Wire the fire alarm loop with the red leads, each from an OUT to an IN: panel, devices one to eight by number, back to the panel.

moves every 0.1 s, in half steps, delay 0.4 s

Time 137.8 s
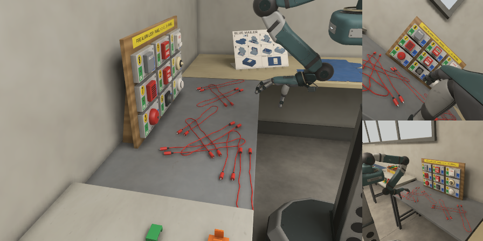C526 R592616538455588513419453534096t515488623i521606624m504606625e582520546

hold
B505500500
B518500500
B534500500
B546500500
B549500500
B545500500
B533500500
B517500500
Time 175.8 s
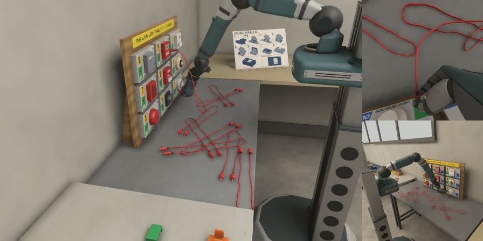C526 R498636621451544575490583445002t516534624i516558625m507544565e564514570

hold
hold
hold
hold
hold
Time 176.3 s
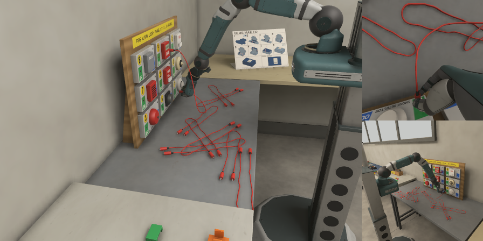C526 R498636621451544575490583445002t516534624i516558625m507544565e564514570

hold
R492498500504494499500
R483496502507488499500
R481498503
R486500502501496499500
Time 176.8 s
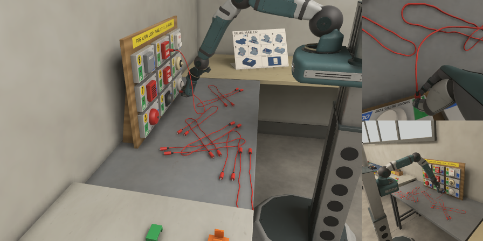C526 R498636621451544575490583445002t516534624i516558625m507544565e564514570

R490500501
R494500503501500501500
R499502501505498506500
R499502501508498509500
R497502500504506513500
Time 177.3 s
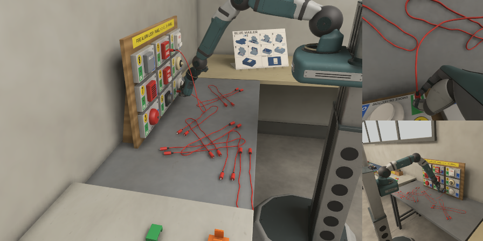C526 R494635621447542574494585447002t516534624i516558625m507544565e564515570

R496500498495514515500
R493496498488518508500t500505499
R494494500486516499500t500507498i501493498
R496496501493504493500t500508498i501491498m500501499
R496498504503490492500t500510497i501490497
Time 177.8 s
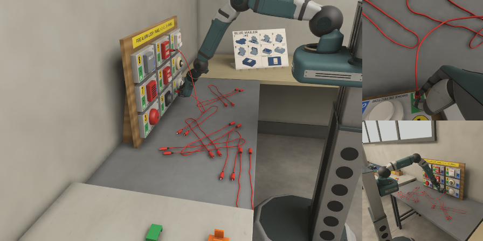C526 R493635621445536575488586450002t516534624i516558625m507544565e563516570

R500502506513484496500t501511497i502489496
R500504506518484505500t501512496i502487495m500500499
R497504503512494510500
R496502501504504513500
R493498501493510507500t500512496
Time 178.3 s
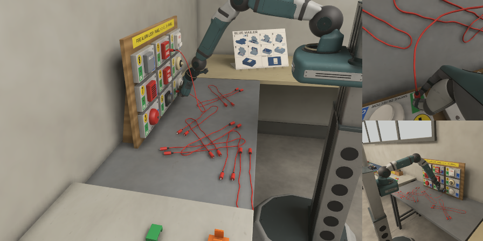C526 R493635621451541577484582445002t516535624i516558626m507545564e563516569

R492494500486514499500
R491494502492506497500
R494498505502496496500
R494498505503494497500
R496498504
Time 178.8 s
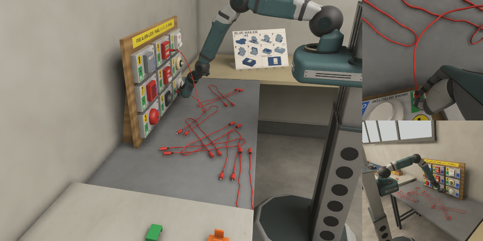C526 R493636621446533578481585450001t517535624i516558625m507545563e563517570

hold
hold
hold
hold
hold
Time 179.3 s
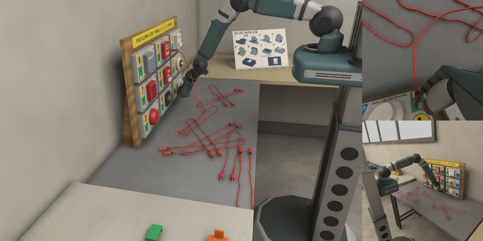C526 R492635621448537577483584448001t517535624i516558625m507545563e563517570

R497498503t500507498i501493498
R500498503t500501500i500499500
Rt500498500i500502500
R500500503t500496500i500504500
R506502503504496499500t500495500i500504500
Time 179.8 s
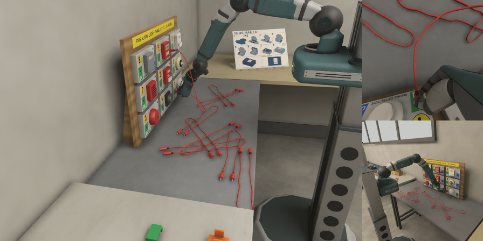C526 R492635621448537577483584448001t517535624i516558625m507545563e563517570

R514504503509492498500
R520504501511488498500t500498500i500503500m500499503
R523504498511486498500t499499500m500498504
R517502498509490498500m499499507
R510500499506494497500i499501500m499500504
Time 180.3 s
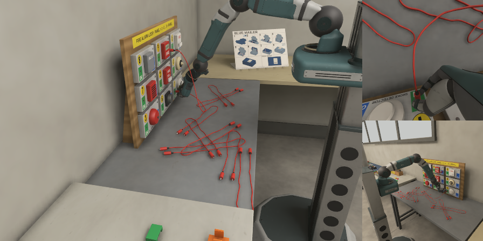C526 R493635622447536577484585449007t516531624i516562626m507545563e563516570

R506500500m500500503
Rm500500502
Rm500500502
Rm500500502
Rm500500502
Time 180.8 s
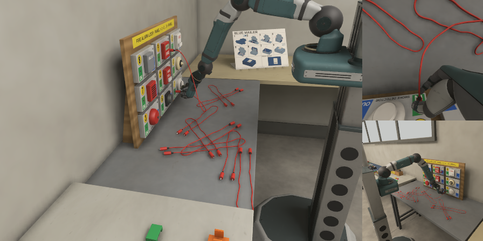C526 R497636621441531574490589456010t516529624i516565626m506543569e564515571

Rm500500502
Rm500500502
Rm500501502
R499500499t500504501i501494500
hold
Rt500504500i501493500
Ri500497499
Rt500507498i501493498m500500499
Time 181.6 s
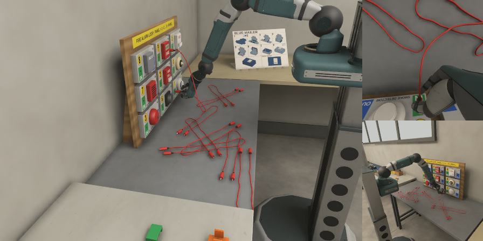C526 R497636621441531574491589456010t516529624i515565626m507543574e564515571

R497500500t499502499i500497499m499500500
R494500500t500506498i501493498m500500498
R491498502t501510497i502489496m500500497
R487498504500500500500t501512496i502488496
R483496505t500513496i502488496m500500497
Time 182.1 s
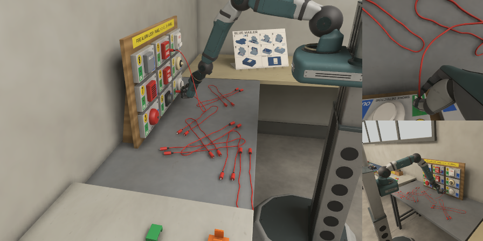C526 R497636621441531574491589456000t516536624i516556625m506544574e564515571

R481496506m500500497
R478494509t500513496i502488495m500500497
R480494508i502487495m500500497
R481494506
Rm500500497
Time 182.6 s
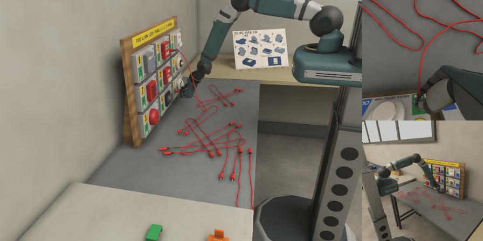C526 R495636622441531574491589455000t517537623i517554625m506544570e564516571

hold
Rm500500497
hold
hold
R487496507m500501499
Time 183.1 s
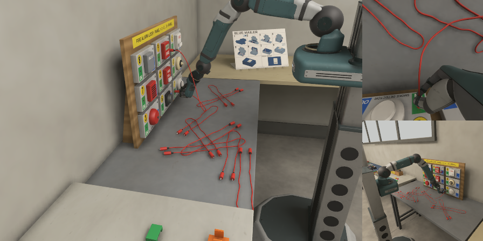C526 R495636622441532574491589455000t518538623i518554625m506544566e564517570

R493496504
R500498503
R504498502t499512496
R503498500t499507497i500492496m500500502
Rt499497500i499502499m500499503
Rt499491501i498510500m500499509
Rt499490501i498510501m500499508
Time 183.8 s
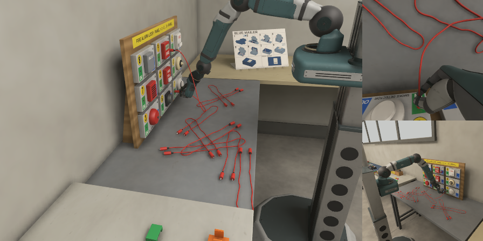C526 R495636622441531574491589455000t517538623i518555625m506545563e564516571

Ri498509501
Ri499503500m500500503
Rt500499500
hold
Rm500500501
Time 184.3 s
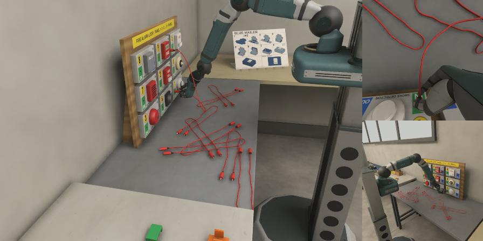C526 R495635622441531574491589456007t515531624i516562625m506544571e564516571

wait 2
R515494486
R530490473
R545488469
R558486471
R573488474499504501500
R583488475497510503500
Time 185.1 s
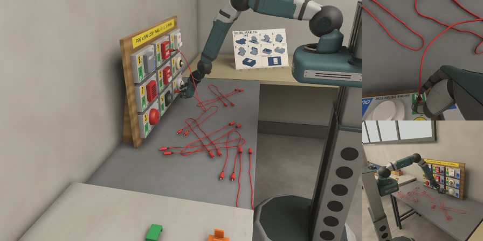C526 R496635621441531574491589455012t515528624i515565625m507544574e564515570

R582490477492518510500
R574492481486528518500t500499500i500501500
R567496485479540525500
R562498484472548531500i500501500
R557496486469554537500
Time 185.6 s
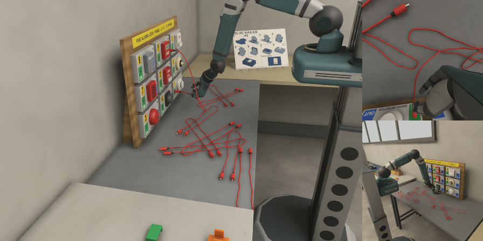C526 R514632613443531576488588455012t515528624i515565625m507544574e567504570

R557496488469554540500t500499500i500501500
R557500488467554541500
R556504490467554541500
R556506490466554542500
R557510491466552542500
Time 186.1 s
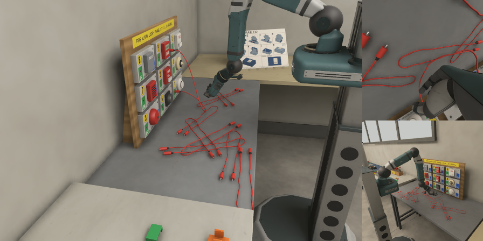C526 R531630608463536586454573450013t515527624i515566625m507544574e570500571

R557516491468550542500
R553522492471544540500
R541538495479532527500
R529550496488518516500
R514536498495508507500
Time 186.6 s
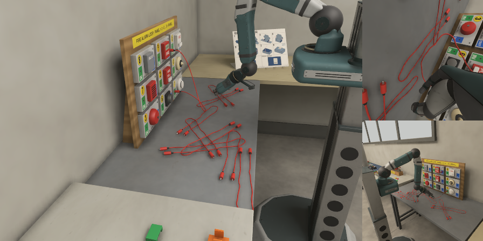C526 R548632605490555583411532469014t515526624i515567625m507544574e573503576

hold
hold
hold
hold
R494514514500502500500
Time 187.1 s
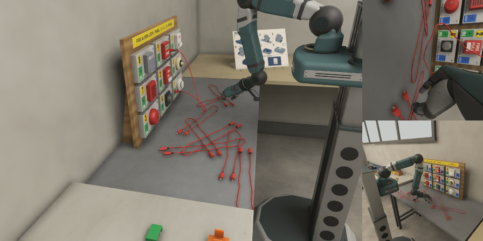C526 R559642602498569573400502495014t515526624i515567625m507544574e573516583

R489526526
R489530529500504500500
R491528522
R494526514
R497524508
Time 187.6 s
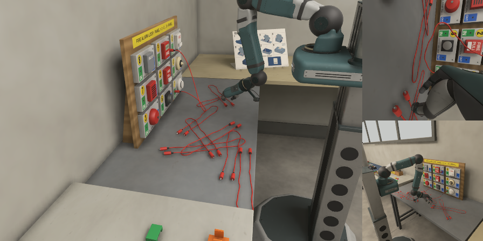C526 R559642603498569573400502495014t515526624i515567625m507544574e573517583

R498520504
R500514500500500500500
hold
R500502500
Rt500505500i500496500
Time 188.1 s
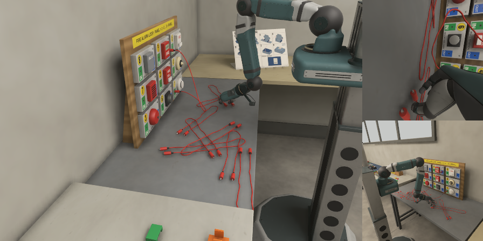C526 R556651609500569573400502498014t515526624i515567625m507544574e573524585

hold
Ri500496500
Rt500504500i500495500
Rt500504500i500495500
Ri501494500
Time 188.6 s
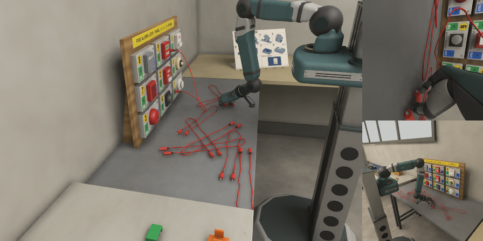C526 R556652609500568573400502498013t515527624i515567625m507544574e573526586

Rt500504500i501493500
Rt500504500i501493499
Rt501502499i501495498m500500499
Rm500500498
Rm500500497
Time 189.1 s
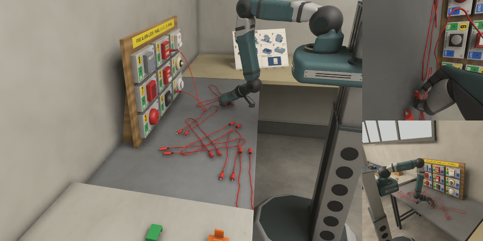C526 R556652609500568573400502498004t515534624i515562626m507544574e573526586

Rt500502499
hold
hold
R497498503482512501500
R491496505463524501500
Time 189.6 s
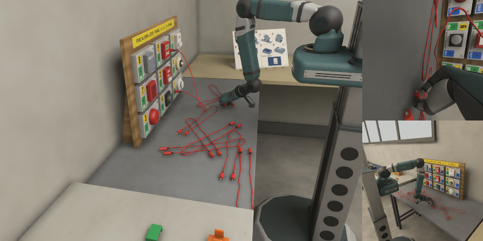C526 R556652609500568573400502498003t515534624i516560626m507544573e573526586

R490496507457528504500
R490496507459532505500
R488498508463534507500
R490500509466536510500
R491500511467538511500
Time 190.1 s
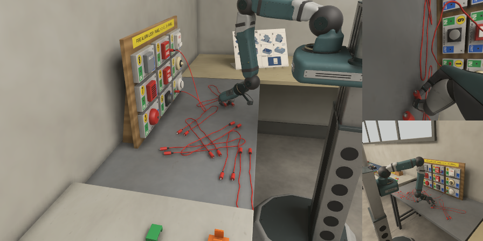C526 R556652609504575566400502503003t515533624i516559625m507544572e574521585

R491500511470540511500
R492502512472540514500
R494502511474542516500
R497502511475542517500
R497504511478544520500
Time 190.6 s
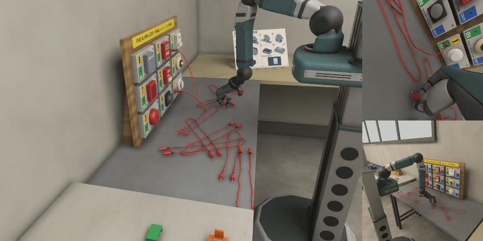C526 R554652610513595529407502538003t515532624i516557625m507544571e577512585

R498504513481544520500
R499502511482542522500
R501502510485542525500
R502502509486542526500
R502502509487542528500
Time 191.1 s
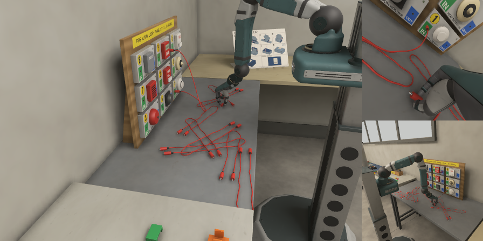C526 R552652612503600501429502570004t514532624i516557624m507544571e579511587

R505504509489542529500
R505504506490540531500
R505506506493538534500
R505506506496536537500
R505508506497534538500
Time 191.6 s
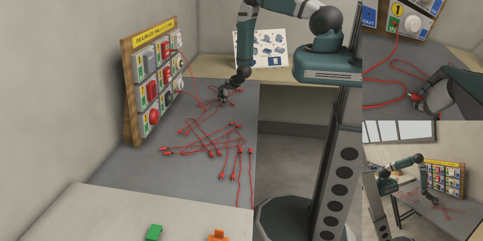C526 R551652613478597489462502592003t514532624i516558625m507544571e581513590

R506508503498530540500
R507508502501528543500
R507510502504526545500
R506510503507522543500
R504508502505512526500
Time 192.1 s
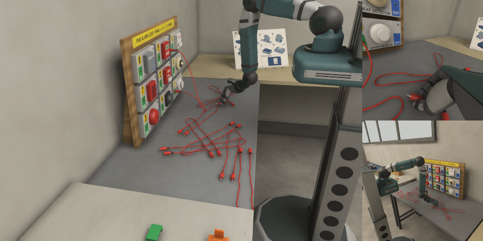C526 R551652615448585494493502600003t515533624i516558625m507544571e581521592

R501504501502504509500
hold
hold
Rt500508498i500497499m500500499
Rt501513496i501493498m500500497
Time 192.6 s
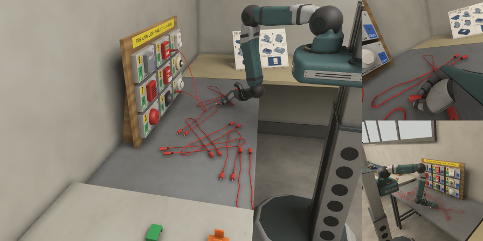C526 R551653616420559510515503599003t516533624i516558625m507544571e581536594

Rt501516495i501490497
R500500500i502489497m500500497
R500486500m500500497
R501468501500500500500m500500497
R500450503t501509497i501492497m500500497
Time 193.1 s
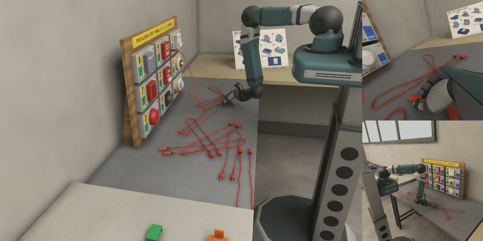C526 R551653616420558511516503599002t516534624i516558625m507544570e581537594

R497438508496502501500t501505499i500495498m500500497
R492432527484508501500m500501498
R488434546474514502500t501505499
R485440560469520501500t501506498i501494498
R483446567464522503500m500500501
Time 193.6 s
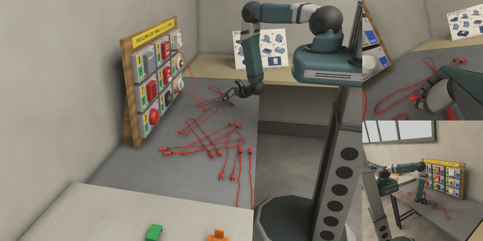C526 R552646616420558511516503599001t515536624i517559626m507544566e581530594

R483462570463524501500t501508498i501493498m499500500
R483482570465524500500t501509497i501491497m500500499
R481498569467524500500t501510497i501490497
R476508563470522500500t501511496i501488496
R467512552477514499500t501512496i502487496
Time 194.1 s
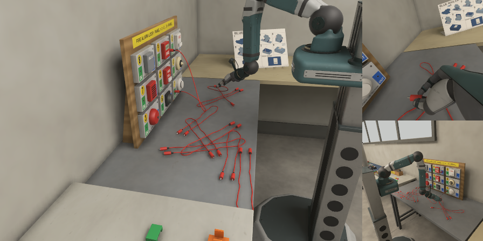C526 R548629629420559509530527592002t516535624i516559625m507545564e587505591

R457514542485508498500
R449514530493500498500
R441510524497494500500
R437510523500494500500
R435510521500492500500t501511496i502489496
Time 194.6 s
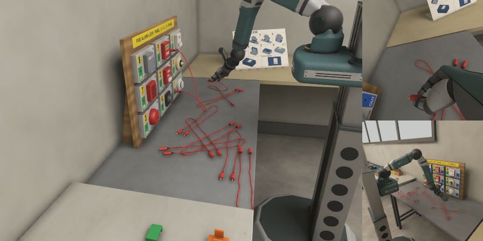C526 R541629646421561508546551573001t516536624i516559625m507545563e589502591

R435510518500492500500t501513496i502488496
R435510518500494500500
R434510520500494500500
R438510519501494501500t501511496i502489496
R464506511t501512496i502487496
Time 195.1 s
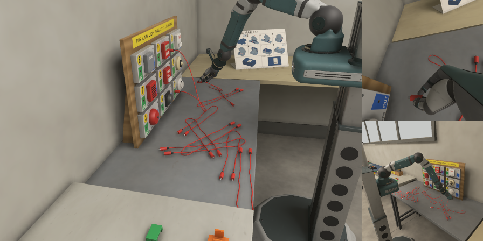C526 R524632653421562502544553572001t516536624i516559625m507545563e583512591

R490502504
R500498500500500500500t501510497i502490497
R501500499t500506498i501494498
Rt500505498i500495498
Ri500495498m500500501
